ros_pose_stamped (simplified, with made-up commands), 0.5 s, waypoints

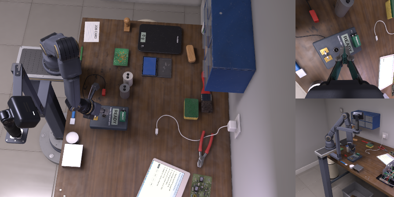R 326 -174 91, 47 26 -85, 86 -33 38, 0. Camera 508 -878 1680, 0 44 -90, 100 6 3
pose: {position: {x: 0.3262, y: -0.1738, z: 0.0907}, orientation: {x: 0.769, y: 0.576, z: 0.275, w: 0.039}}
gripper: {position: 0.0000}

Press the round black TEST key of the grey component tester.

pose: {position: {x: 0.3210, y: -0.1671, z: 0.0693}, orientation: {x: 0.769, y: 0.576, z: 0.274, w: 0.039}}
gripper: {position: 0.0003}
